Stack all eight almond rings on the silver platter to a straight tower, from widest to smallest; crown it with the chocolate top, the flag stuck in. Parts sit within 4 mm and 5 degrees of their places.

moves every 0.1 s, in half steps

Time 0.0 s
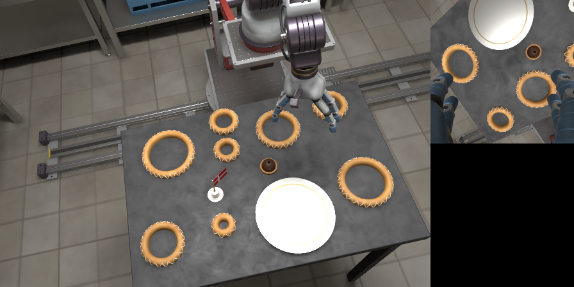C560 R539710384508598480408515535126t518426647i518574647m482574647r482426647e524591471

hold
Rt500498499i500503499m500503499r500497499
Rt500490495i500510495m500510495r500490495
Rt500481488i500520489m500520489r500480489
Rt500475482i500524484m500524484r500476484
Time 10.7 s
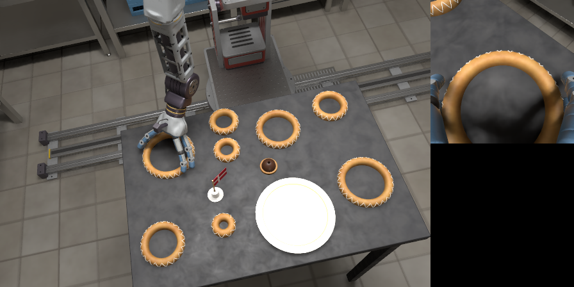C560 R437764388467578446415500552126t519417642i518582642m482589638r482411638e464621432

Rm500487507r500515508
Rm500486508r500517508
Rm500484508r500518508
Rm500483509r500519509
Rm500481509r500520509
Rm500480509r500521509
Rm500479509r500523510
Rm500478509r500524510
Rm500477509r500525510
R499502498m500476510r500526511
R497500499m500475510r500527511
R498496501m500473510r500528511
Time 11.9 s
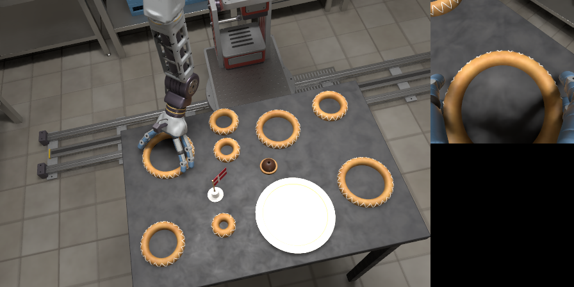C560 R437764388467578447415500552126t519418642i518582642m482588639r482413639e464621432

R500490500m500472510r500529511
R500480500m500471511r500530511
R501470497500498500500m500470511r500531511
R505456496m500469511r500532511
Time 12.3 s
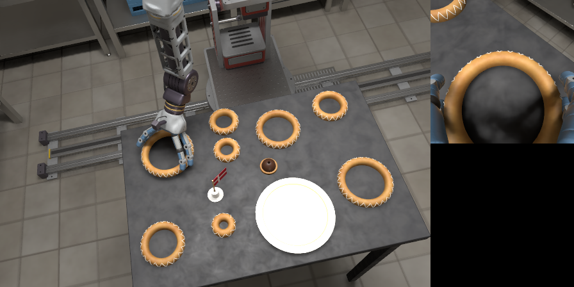C560 R437759388468578446414500551126t519418642i518582642m482587639r482413639e464617433

R509446495500498500500m500468511r500533511
R511450495500498500500m500467511r500534511
R511464495500498500500m500466511r500534511
R507482496m500465512r500535511
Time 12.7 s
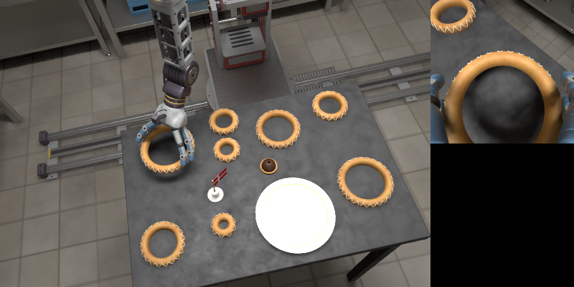C560 R439750387468578445414500550126t519418642i518582642m482587639r482414640e468608436

Rm500464512r500536511
R500500500m500463512r500537511
Rm500462512
R500496500m500461512r500538511
R502482499500498500500m500460512r500539511
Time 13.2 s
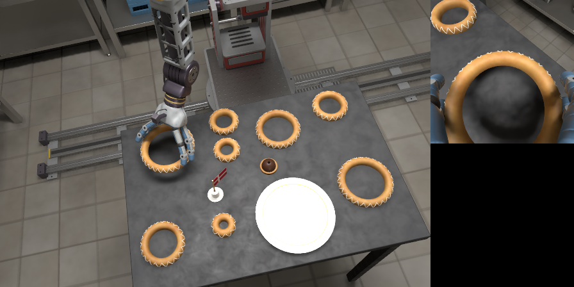C560 R440749387468578445414500550126t519418642i518582642m482587639r482414640e468607436

R509464495m500459512
R527442485500494500500m500458512r500540511
R548432473500490500500m500457512r500541511
R570436462500484500500
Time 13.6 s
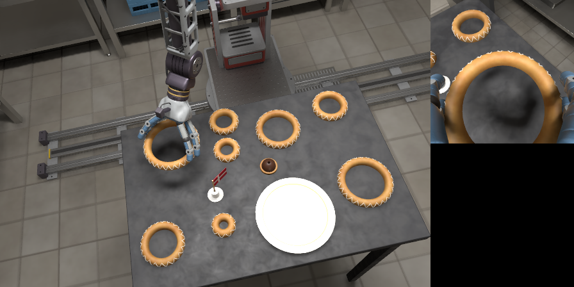C560 R447737383471577444411500545126t519418642i518582642m482587639r482415640e474598439

R584450453500482500500m500456512r500542511
R591464449502480499500m500455512
R595474448502480499500r500543511
R596482445500480500500m500454512
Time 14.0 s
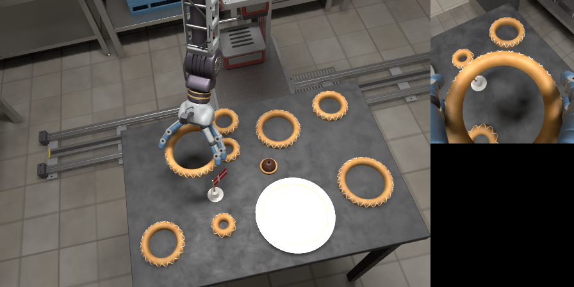C560 R467730372480578441405499532126t519418642i518582642m482587639r482415640e487591438

R599488446499480498500m500453513r500544512
R599494446499478498500r500545512
R599498446500478500500m500453512
R598504444500480500500m500453512r500546512
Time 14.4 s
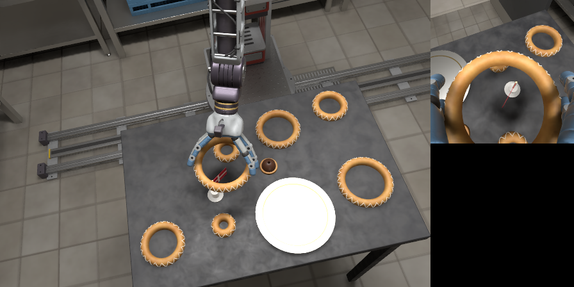C560 R488729360489578438401500517126t519418642i518582642m482586640r482414640e499592434

R597510447499482498500r500547512
R597514447499482498500
R597520447500482500500
R595528448500482500500
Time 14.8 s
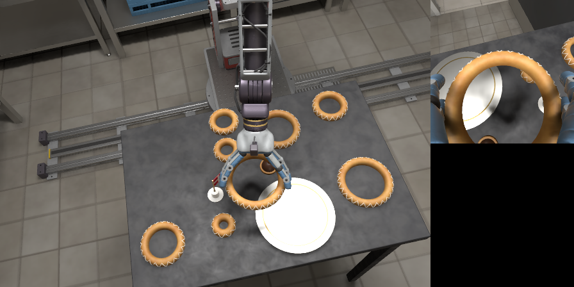C560 R509733348497578437400500504126t519418642i518582642m482586640r482414640e511597429

R591538451500484500500
R586548452497486499500
R581558456499486498500
R570572462500488500500
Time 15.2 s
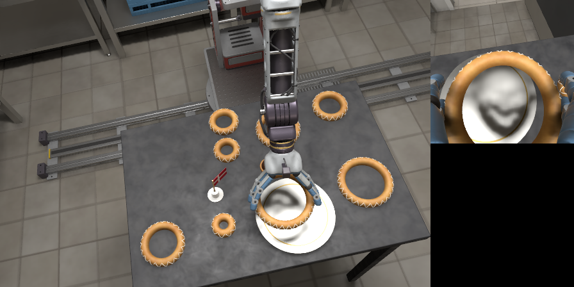C560 R527744338504578438400500494126t519418642i518582642m482586640r482414640e520609422

R556576470500490500500
R536566481
R520546490
R509524495
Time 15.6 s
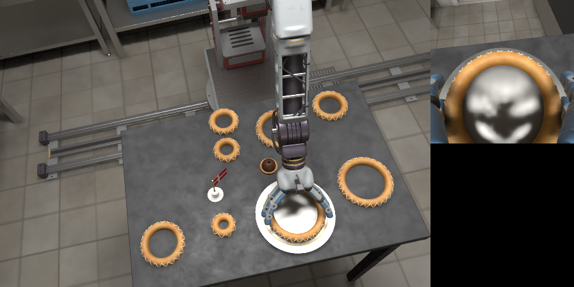C560 R534757335506578438400500491126t519418642i518582642m482586640r482414640e526623417

hold
hold
R498500501500498500500
hold
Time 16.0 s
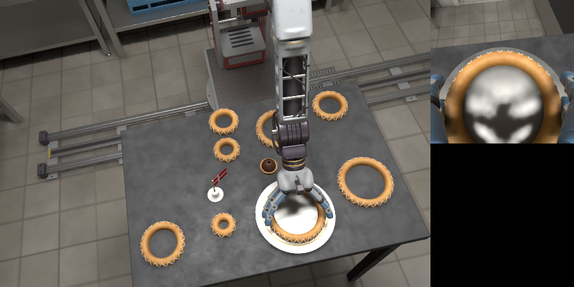C560 R534757335506578438401500490126t519418642i518582642m482586640r482414640e526624417

hold
R501500502
R501508502
R501518502
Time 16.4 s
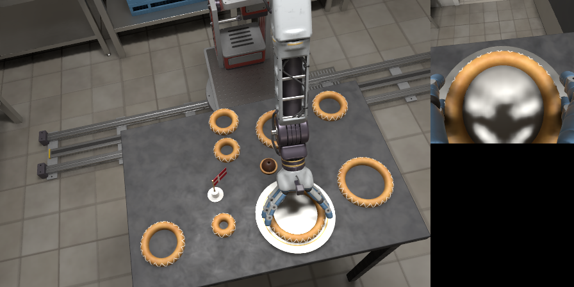C560 R534758335506578438401500490126t519418642i518582642m482586640r482414640e525624417

R501520502
R500512500
R500504500
hold
R501502502
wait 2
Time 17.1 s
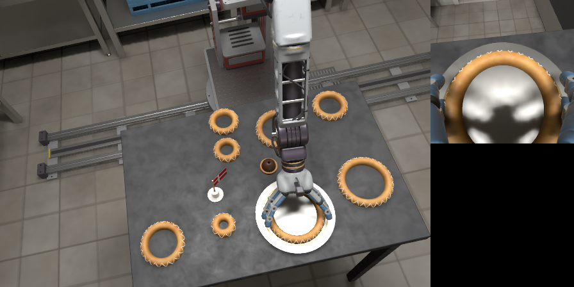C560 R534761335506578438401500490126t519418642i518582642m482586640r482414640e526627416

hold
Rt500497498i500504498m500499500r500500499
Rt500493495i500507495m500503497r500496497
Rt500490492i500510492m500507493r500492493
Rt500489490i500512491m500511491r500489491
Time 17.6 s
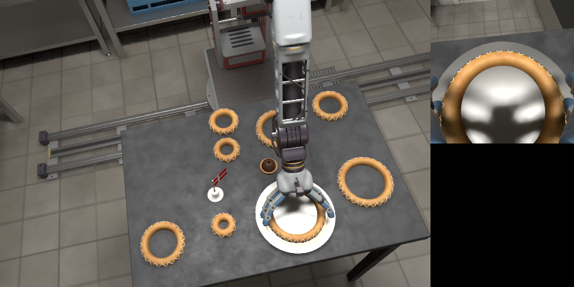C560 R534761335506578438401500490126t519410636i518589637m482590636r482409636e526627416

Rt500489490i500513491m500515488r500486489
Rt500491492i500511493m500511493r500489493
Rm500509494r500491494
Rm500506496r500494496
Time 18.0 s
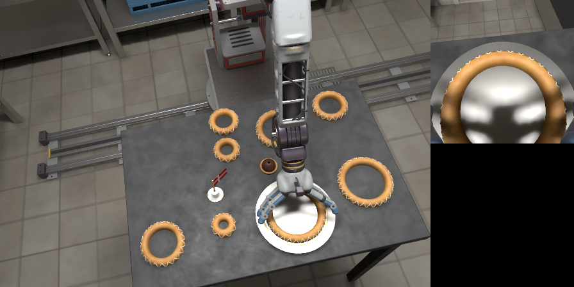C560 R534761335506578438401500490126t519400627i518600630m482600630r482399630e526627416

hold
R500492500t500501501i500501500m500501500r500501500
R500476500i500500501m500499500r500501501
R509462503t500504503i500495503m500495503r500504502
R526454511498496501500t500505505i500495503r500506504
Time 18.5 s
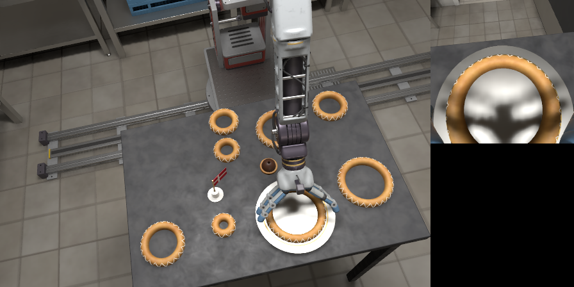C560 R534756335507578438401500490126t519401629i518600631m482599631r482400630e526623417

R549456523498492501500t500505504m500494503r500506503
R570460531497488499500t500505504i500496501m500494503r500506503
R585470537497486499500t500504503i500495502r500504502
R592480541497484499500t500503503i500495503
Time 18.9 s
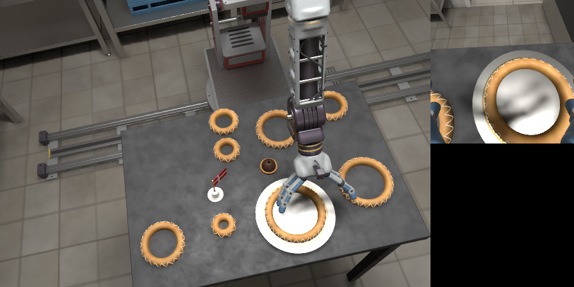C560 R548748341512577437402500482126t519407634i518593634m482592635r482408634e533614421

R595488542498484501500t500503502i500495503m500493504r500507504
R595494542498484501500t500500501i500499501m500500501r500500501
R593502542497482499500
R593510542497482499500t500499500
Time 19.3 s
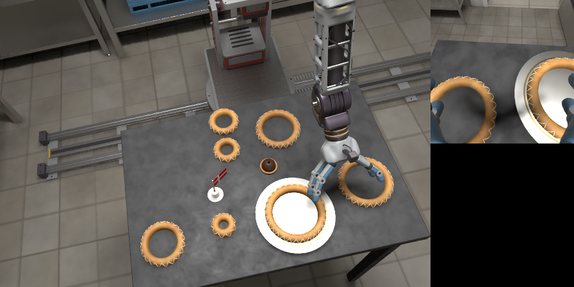C560 R568747350519575437405500470126t519408636i518590636m482590636r482409636e545612425

R588520540499484498500
R580532536499486498500t500501500
R561538527497488499500
R539536517497492499500
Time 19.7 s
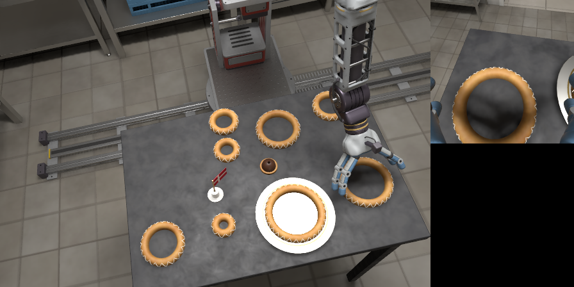C560 R585753358526575439408500460126t519409636i518591636m482592636r482408636e555617427

R519524509
R507512502
R502502499
hold
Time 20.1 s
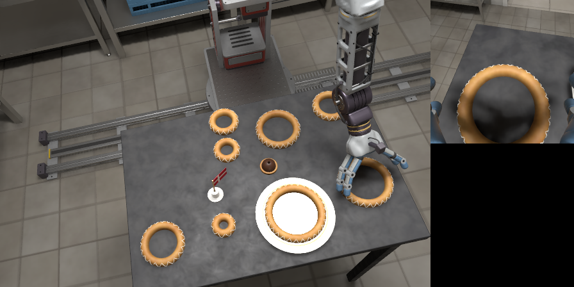C560 R588756359527574439409500459126t519409636i518591636m482592636r482408636e557620427

hold
R498522501
R499542503t500502501i500498501m500496502r500505503
R499542503t500505504i500495504m500492505r500509506
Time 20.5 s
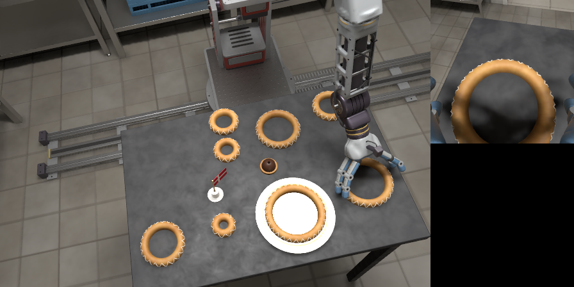C560 R588761359527574439409500459126t519410636i518590636m482590636r482410637e558624425

R500524500t500508506i500491506m500489507r500511507
R500512500t500510507i500489507m500488507r500512507
Rt500511507i500488507m500490506r500506503
R500502500t500501500i500497501m500496502r500506503
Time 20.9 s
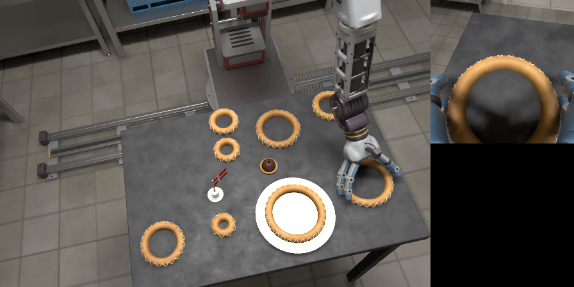C560 R587763359527574439409500459126t519422644i518578644m482584641r482417641e558627425

Rt500506501i500487504m500483506r500519507
Rt500515504i500473506m500468509r500535510
Rt500523506i500463507m500457510r500545510
Rt500519504i500470504m500458509r500544509
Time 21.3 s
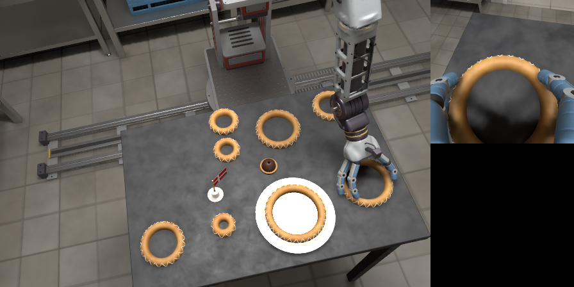C560 R587763359528574439409500459097t519439648i518551650m482581642r482420643e558627425

Rt500511502i500481502m500458509r500544509
Rt500502500i500492500m500462508r500540508
Rt500495499i500505500m500468508r500533508
Rt500480497i500536496m500494505r500505504
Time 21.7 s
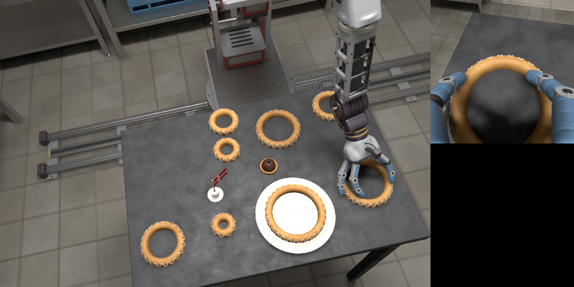C560 R587763359528574439409500459081t519443649i518541650m482580642r482421643e558627425

Ri500535495m500493505r500506504
Ri500530495m500490506r500507505
Ri500516495m500486507r500508504
Ri500504498m500485507r500510505
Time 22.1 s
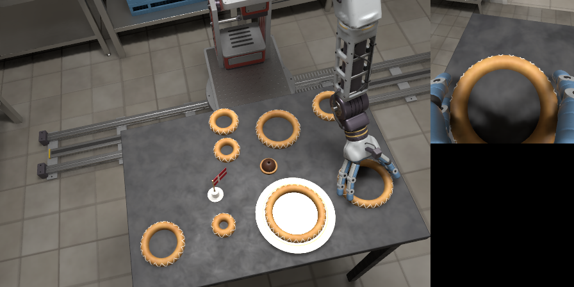C560 R587763359527574439409500459126t519425646i518576646m482584642r482419644e558626425

Rm500483508r500512505
Ri500499500m500481508r500513505
Rm500480508r500515506
Rm500478508r500515506
Rm500476508r500517506
Rm500475508r500518506
Rm500474508r500519507
Rm500473509r500520507
R501502502m500471509r500521507
R501500502m500470509r500522508
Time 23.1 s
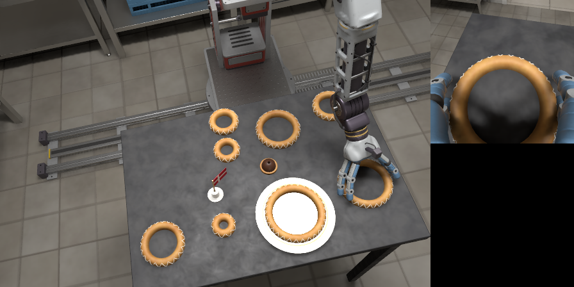C560 R587763359527574439409500459126t519425646i518575646m482582643r482420644e558626425

R503496501m500469509r500523508
R500490500m500468509r500524508
R499480498m500467509r500526508
R492470496m500467509r500527509
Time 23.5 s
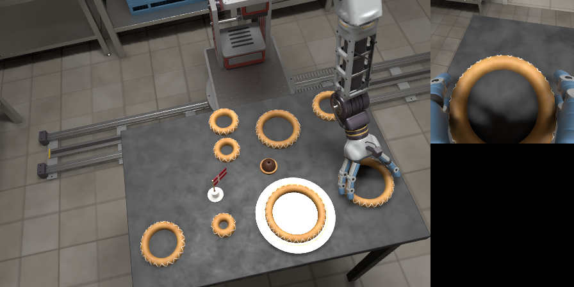C560 R587762359527574439409500459126t519425646i518575646m482580644r482419643e558624425

R478462490500504500500m500466509r500529509
R464460484500506500500m500465509r500530509
R461468483500506500500m500465509r500531509
R467480487500506500500m500464509r500532509
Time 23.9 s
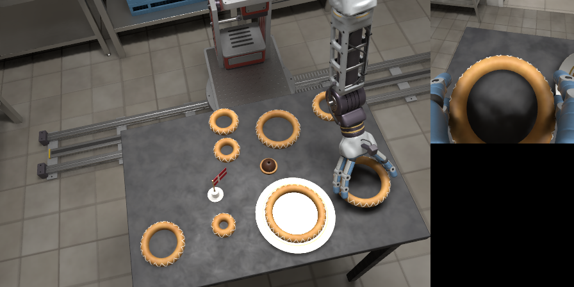C560 R581753356526574438407500462126t519425646i518575646m482579644r482419643e553618426

R481490491m500463509r500534510
Rr500535510
Rm500462509r500536510
Rm500461509r500537510
R497498499m500460509r500538510
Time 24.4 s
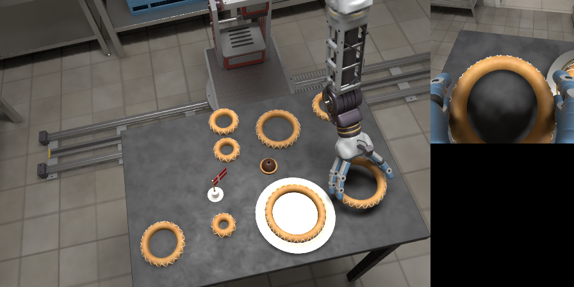C560 R579752355524574437407500464126t519425646i518575646m482579644r482419643e551617426

R486496494500504500500r500539510
R469492487502506499500m500459509r500541510
R444486475502510499500m500458509r500542510
R423482467500514500500r500543509
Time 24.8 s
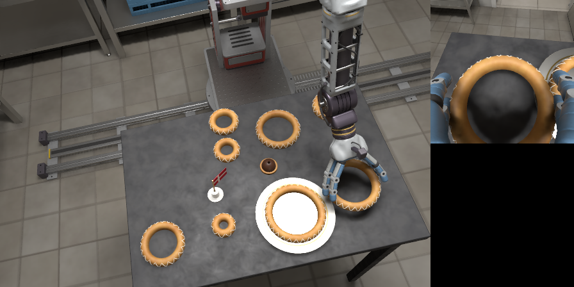C560 R574751353523574437406500466126t519425646i518575646m482579645r482420644e547615425

R413482462500516500500m500457508r500544509
R408482459500516500500m500456508
R403484459500516500500m500455508r500545509
R403488459501516502500r500546509
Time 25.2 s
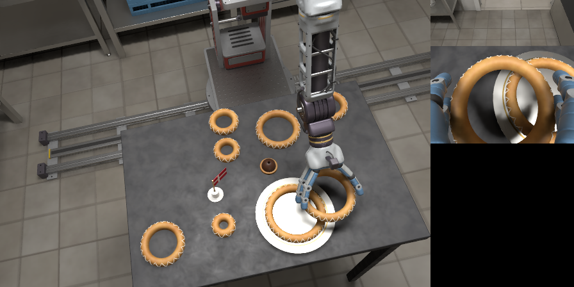C560 R552747344515574435402501479126t519425646i518575646m482579644r482420644e535613422

R408498459501516502500m500454508
R420508464500516500500r500547509
R442522476m500453508r500548509
R467532487500506500500
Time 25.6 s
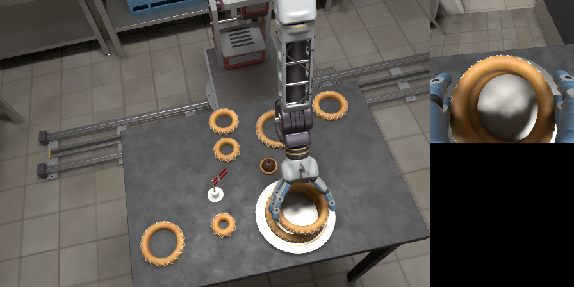C560 R536749337508575434401501488126t519425646i518575646m482579644r482421644e526617420

R486532494
R496526499m500452508r500548509
R500516500
R500512500
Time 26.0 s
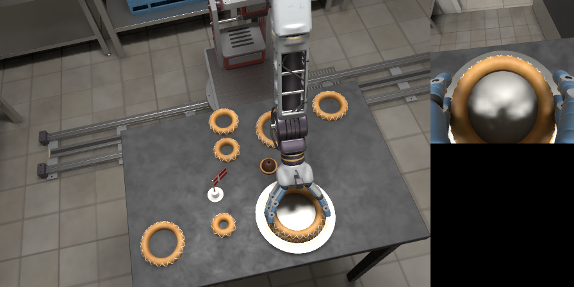C560 R534755336507575434401500490126t519425646i518575646m482579644r482421644e525622418

hold
hold
hold
Rt500496498i500503498m500499500r500501500
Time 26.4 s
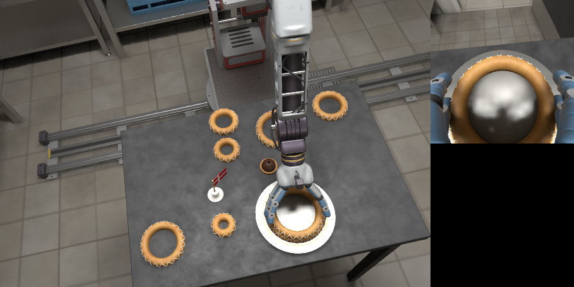C560 R534755336506574434401500490126t519425646i518575646m482579644r482421644e526622417

Rt500493496i500507496m500503497r500497498
Rt500490494i500510494m500507494r500493495
Rt500489493i500512493m500510492r500490492
Rt500489492i500512492m500514489r500487489
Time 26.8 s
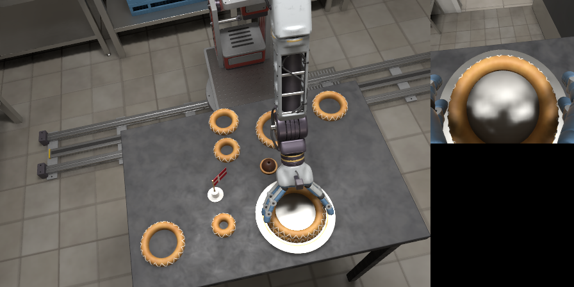C560 R534755336507575434401500490126t519415641i518584641m482585639r482415640e525622417

Rt500488490i500513491m500513491r500488491
Rt500489490i500513491m500512493r500488493
Rt500491492i500511493m500511494r500489494
Ri500507495
